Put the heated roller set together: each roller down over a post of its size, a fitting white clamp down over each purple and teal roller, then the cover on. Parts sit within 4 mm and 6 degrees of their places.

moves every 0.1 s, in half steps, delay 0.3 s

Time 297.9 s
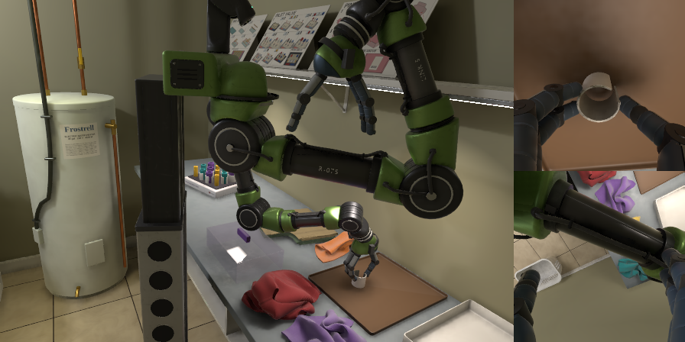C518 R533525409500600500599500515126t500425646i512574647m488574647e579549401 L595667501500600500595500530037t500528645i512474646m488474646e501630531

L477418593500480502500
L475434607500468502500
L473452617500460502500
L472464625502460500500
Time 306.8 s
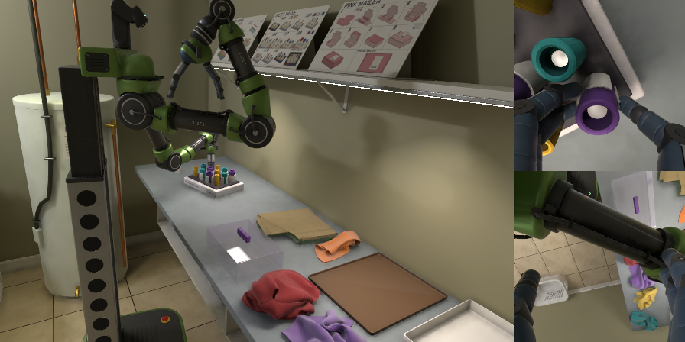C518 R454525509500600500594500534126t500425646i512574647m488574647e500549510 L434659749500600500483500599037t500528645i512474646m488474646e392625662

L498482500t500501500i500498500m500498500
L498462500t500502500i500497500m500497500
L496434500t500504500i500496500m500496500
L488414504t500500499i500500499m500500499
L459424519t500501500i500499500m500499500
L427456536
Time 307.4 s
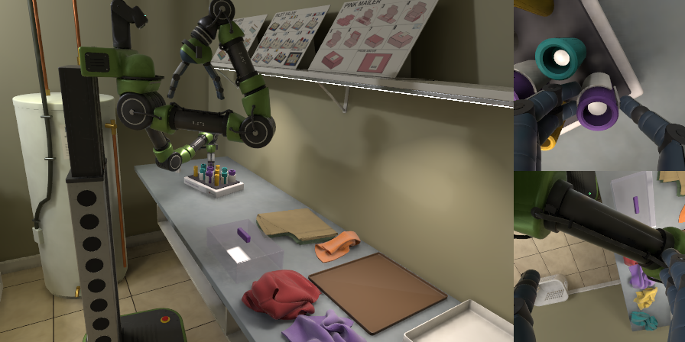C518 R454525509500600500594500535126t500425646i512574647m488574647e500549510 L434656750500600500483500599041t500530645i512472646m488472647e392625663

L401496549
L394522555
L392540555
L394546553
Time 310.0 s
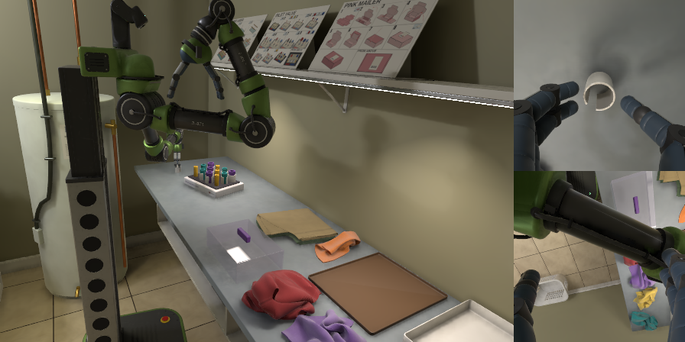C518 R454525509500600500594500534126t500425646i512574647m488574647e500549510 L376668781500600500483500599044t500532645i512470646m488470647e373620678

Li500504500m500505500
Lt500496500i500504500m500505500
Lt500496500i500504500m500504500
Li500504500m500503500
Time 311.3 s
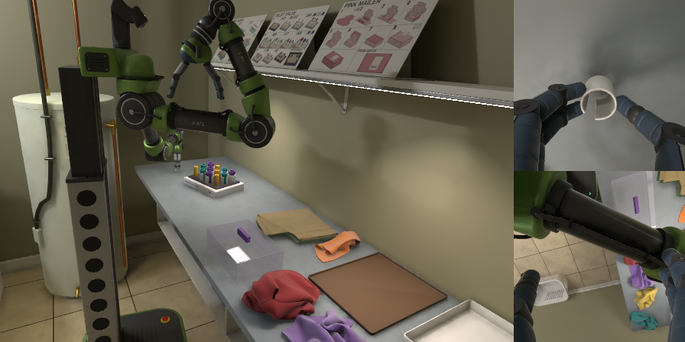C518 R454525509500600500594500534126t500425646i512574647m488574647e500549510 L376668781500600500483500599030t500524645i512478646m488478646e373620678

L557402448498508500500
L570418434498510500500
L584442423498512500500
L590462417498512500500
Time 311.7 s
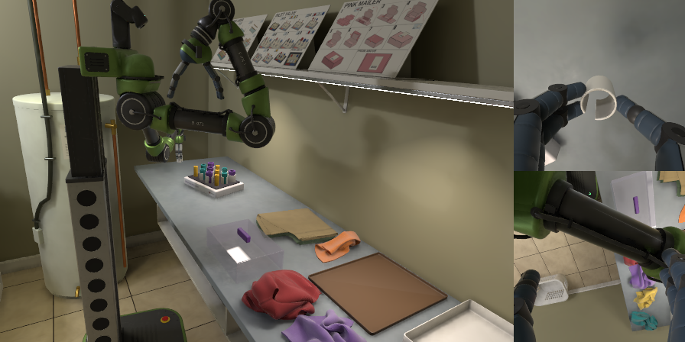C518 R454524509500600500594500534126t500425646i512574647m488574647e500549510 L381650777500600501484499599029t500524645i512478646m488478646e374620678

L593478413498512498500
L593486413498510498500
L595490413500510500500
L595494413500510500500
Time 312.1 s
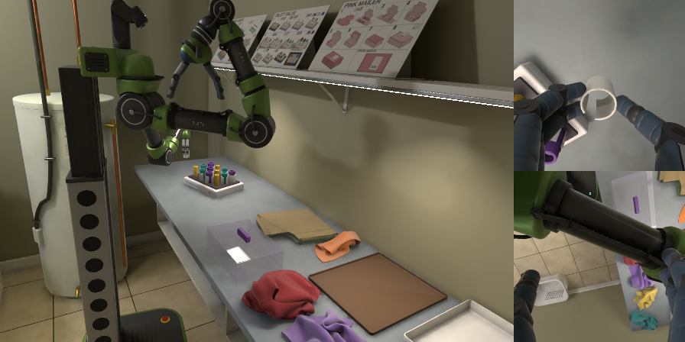C518 R454525509500600500594500534126t500425646i512574647m488574647e500549510 L395641765500600501491499600029t500524645i512478646m488478646e379623672

L592498415498510500500
L586502421498508498500
L568504436
L549504455500504500500
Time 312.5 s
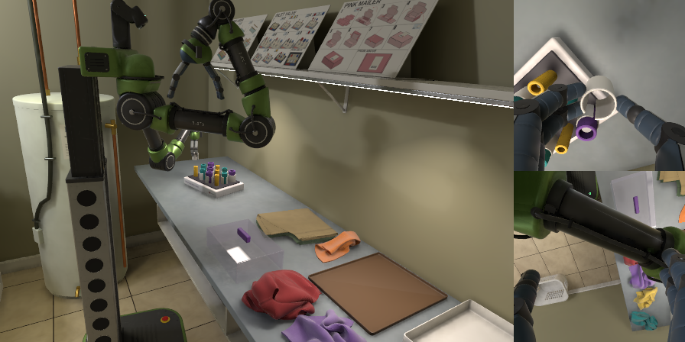C518 R454525509500600500594500535126t500425646i512574647m488574647e500549510 L412639750500600501497499600029t500524645i512478646m488478646e383626664

L525502473
hold
hold
L498498500498500498500
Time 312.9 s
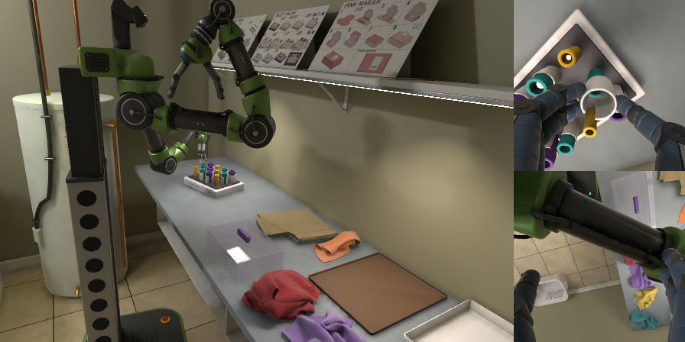C518 R454525509500600500594500535126t500425646i512574647m488574647e500549510 L423640740500600501500499600029t500524645i512478646m488478646e386628658

hold
hold
L498504500500500500500
L498510500
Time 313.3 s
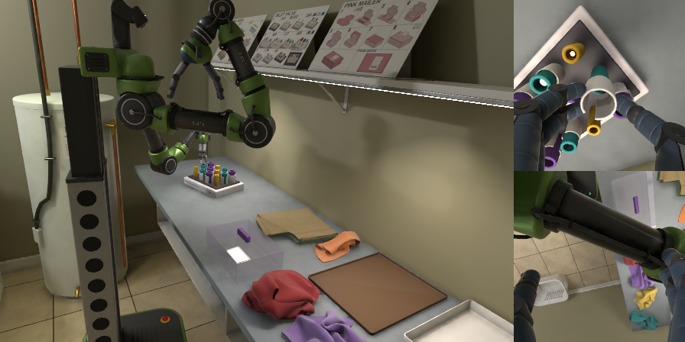C518 R454525509500600500594500534126t500425646i512574647m488574647e500549510 L424640739500600500501500600029t500524645i512478646m488478646e387628657

L498522500
L500532500
L498550500
L498564498
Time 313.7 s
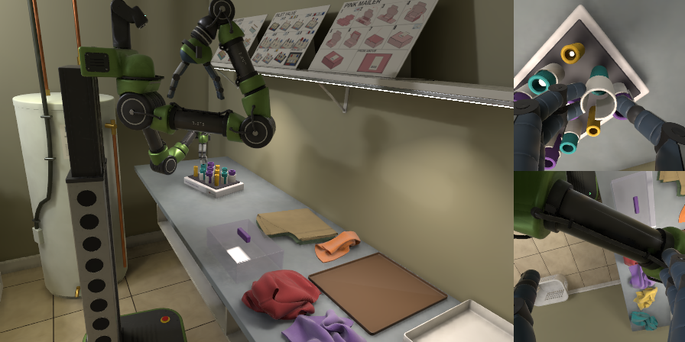C518 R454525509500600500594500534126t500425646i512574647m488574647e500549510 L424641739500600500501500600029t500524645i512478646m488478646e386628657

L498572498
L498568498
L498552500
L498530500
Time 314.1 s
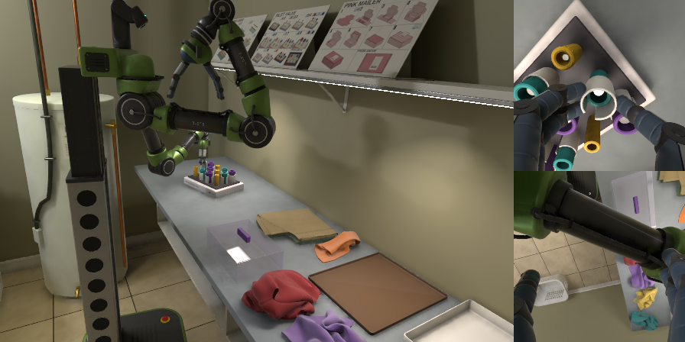C518 R454525509500600500594500534126t500425646i512574647m488574647e500549510 L424650739500600500501500600029t500524645i512478646m488478646e385630654

L498514500
hold
hold
hold
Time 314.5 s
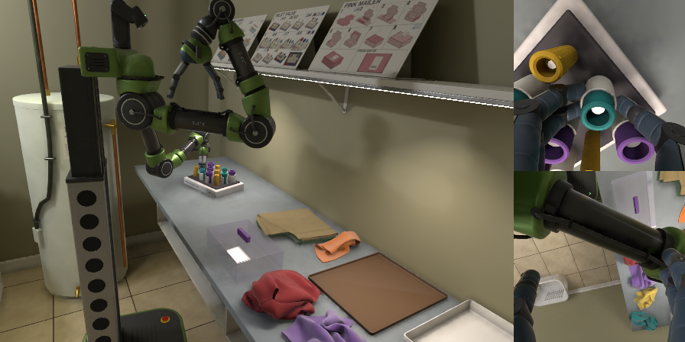C518 R454525509500600500594500534126t500425646i512574647m488574647e500549510 L424658739500600500501500600029t500524645i512478646m488478646e383631651

L498498498t500495499i500504499m500505499
L498494500t500499500i500501500m500501500
L498480500t500501500i500498500m500498500
L498458498t500503500i500497500m500497500
L502428492t500503500i500497500m500497500
L505408478t500499500i500501500m500501500
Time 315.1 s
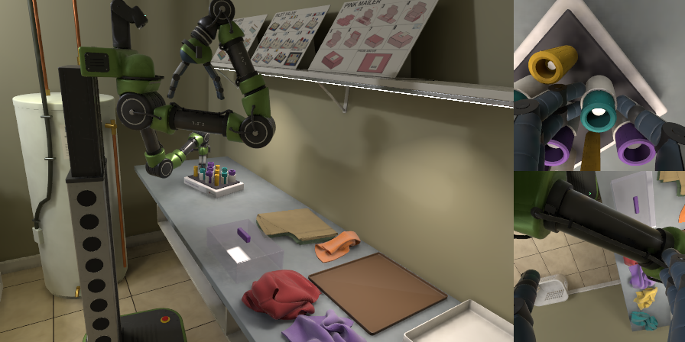C518 R454525509500600500594500534126t500425646i512574647m488574647e500549510 L424658739500600500501500600031t500526645i512477646m488477647e383631651

L518422443500508500500t500495499i500504499m500505499
L529452405500514500500t500498500i500501500m500501500
L538484379500520502500t500498500i500502500m500502500
L542494369500520500500t500500501i500499501m500499501
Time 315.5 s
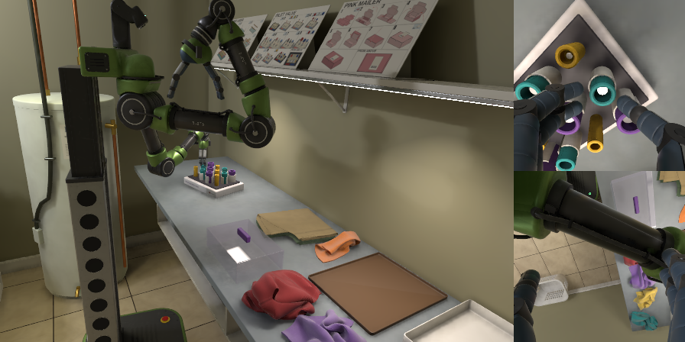C518 R454525509500600500594500534126t500425646i512574647m488574647e500549510 L425646737500600500501500600034t500527645i512475646m488475647e385630653

L542500367498522500500m500499500
L542502367498520500500i500499500
L542502369498520500500
L544502369498520500500
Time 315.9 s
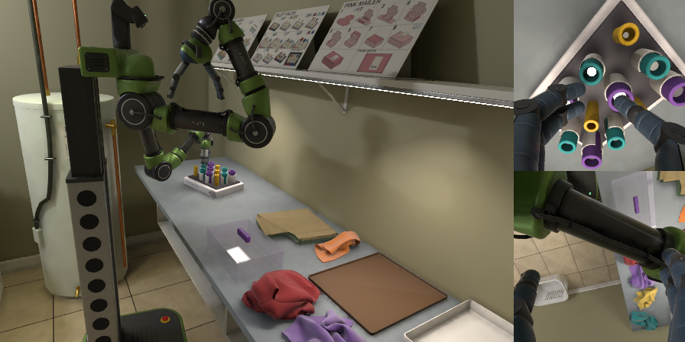C518 R454525509500600500594500534126t500425646i512574647m488574647e500549510 L432643717500600501512499599031t500525645i512477647m488477647e383632645

L544502369498520500500
L544502369498520500500
L542502367498520500500
L542502369498520498500
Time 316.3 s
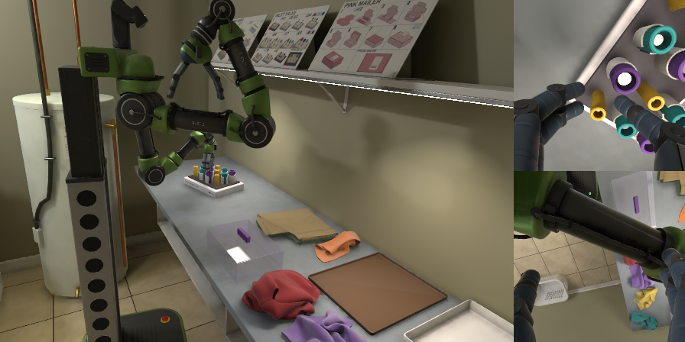C518 R454525509500600500594500535126t500425646i512574647m488574647e500549510 L440643694500600501524499597031t500525646i512476646m488476646e378634635

L542502369498520498500
L544502369498522498500
L544502367498522500500
L544502367498520500500
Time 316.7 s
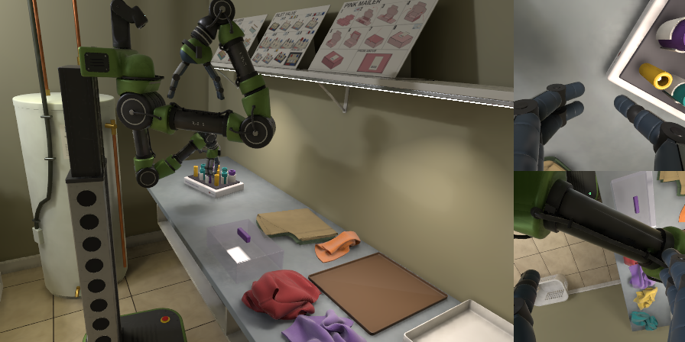C518 R454525509500600500594500535126t500425646i512574647m488574647e500549510 L448643672500600501535499594031t500525646i512476646m488476646e374635630

L544502369498520500500
L544502369498520500500
L544502369498520500500
L544502367498520500500
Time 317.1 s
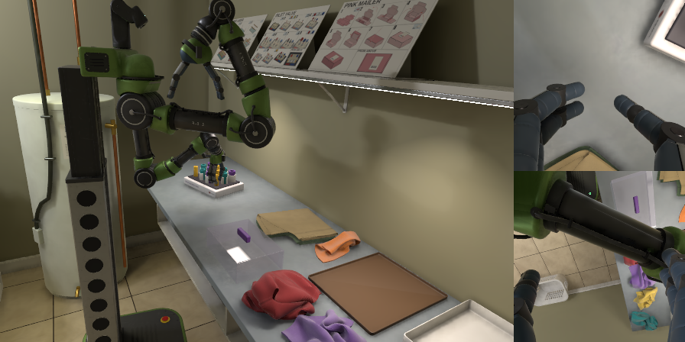C518 R454525509500600500594500535126t500425646i512574647m488574647e500549510 L456644649500600501546499589031t500525646i512476646m488476646e374635628

L544502367498520500500
L544500367498520500500
L544500369498520500500
L544500369496520500500
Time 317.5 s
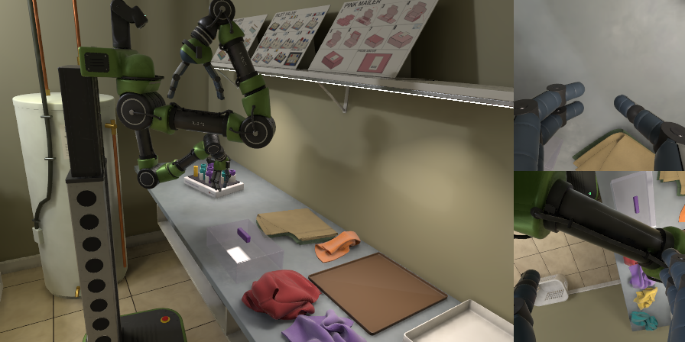C518 R454525509500600500594500535126t500425646i512574647m488574647e500549510 L464644626500600501557499582031t500525646i512476646m488476646e381634626

L542502369498522500500
L542502369498522498500
L542500369498520498500
L542500369498520498500
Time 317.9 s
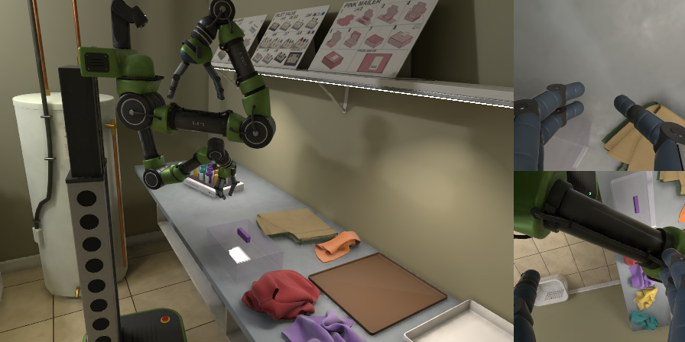C518 R454525508500600500594500535126t500425646i512574647m488574647e500549510 L472644603499600501566500575031t500525646i512476646m488476646e390632619

L542500369498520500500
L542502371498520500500
L542504371498520500500
L542504371498520498500
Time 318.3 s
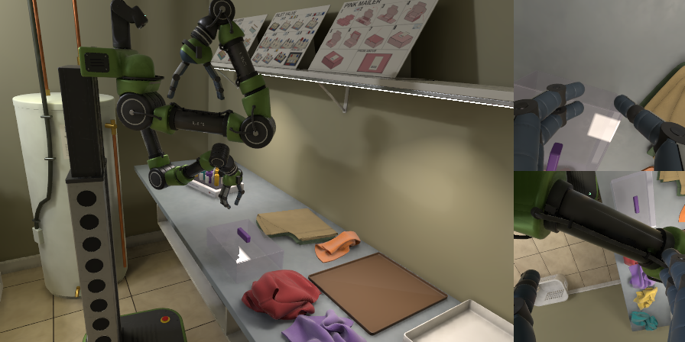C518 R454525508500600500594500535126t500425646i512574647m488574647e500549510 L479645580500600501575499566031t500525646i512476646m488476646e399628610

L540506373498518498500
L538506379498516498500
L531506403498512500500
L524504429498508500500
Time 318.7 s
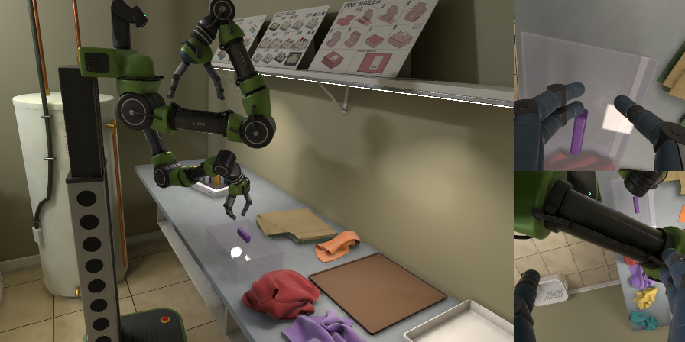C518 R454525508500600500594500535126t500425646i512574647m488574647e500549510 L487646558499600501582500557031t500525646i512476646m488476646e408621598

L513502462
L504500484498502498500
hold
hold
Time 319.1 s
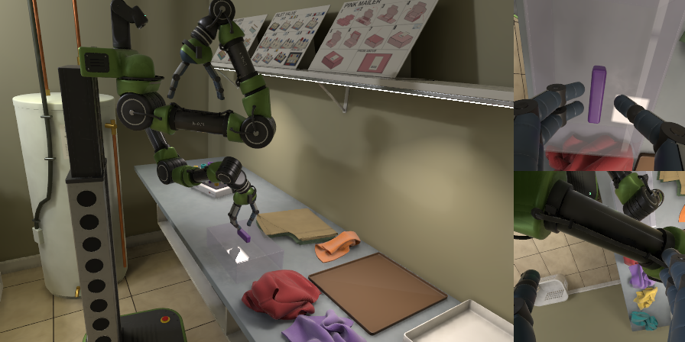C518 R454525508500600500594500535126t500425646i512574647m488574647e500549511 L493647541499600501586500551031t500525646i512476646m488476646e415613588

hold
L498498502
hold
L498498504
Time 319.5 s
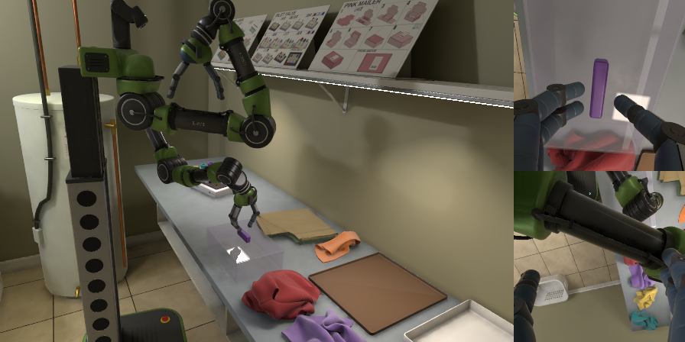C518 R454525509500600500594500535126t500425646i512574647m488574647e500549511 L493647540500600500586500550031t500525646i512476646m488476646e415612587

hold
L498498504
hold
hold
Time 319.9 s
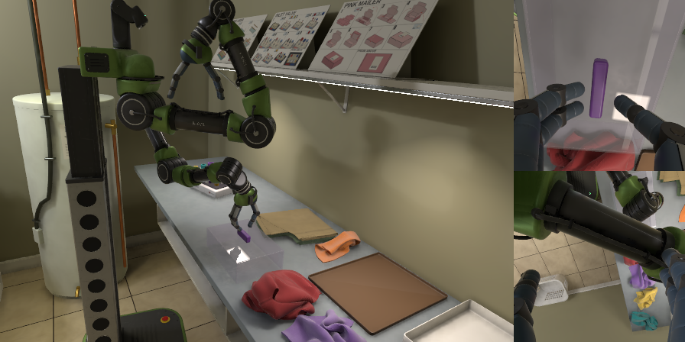C518 R454525508500600500594500534126t500425646i512574647m488574647e500549510 L493647540500600500586500550031t500525646i512476646m488476646e415612587

hold
L496512498
L496528494
L496542496498502500500
L496542498
L496530500
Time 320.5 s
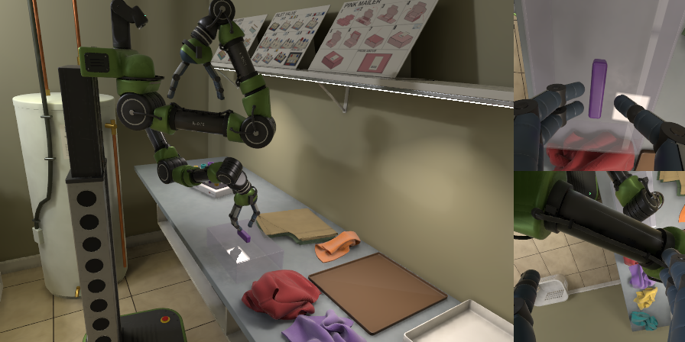C518 R454525508500600500594500535126t500425646i512574647m488574647e500549511 L494647540500600500586500551031t500525646i512476646m488476646e415612587

L496516502500500498500
hold
hold
L498498500
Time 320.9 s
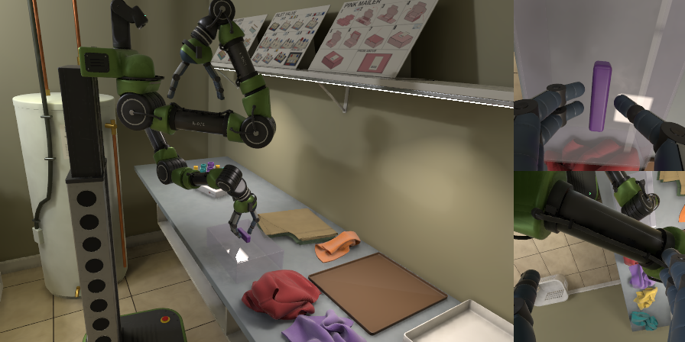C518 R454525508500600500594500534126t500425646i512574647m488574647e500549511 L493654540499600500587501550031t500525646i512476646m488476646e414613588

Lt500496500i500504500m500504500
Lt500495500i500505500m500505500
Lt500495500
Lt500495500i500505500m500505500
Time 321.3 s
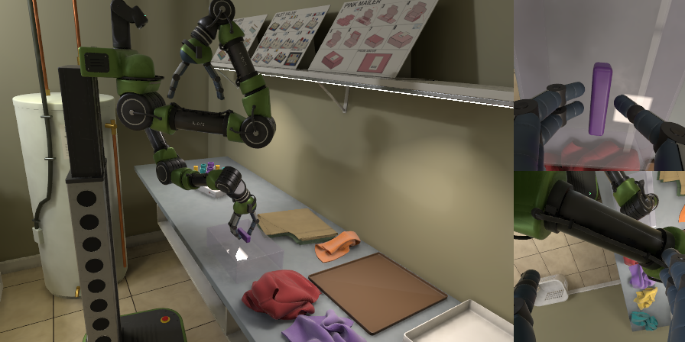C518 R454525508500600500594500535126t500425646i512574647m488574647e500549511 L493655540500600500587500550031t500525646i512476646m488476646e414613588

Lt500495500i500505500m500505500
Lt500495500i500505500m500505500
Lt500495500i500505500m500505500
Lt500495498i500503499m500503499
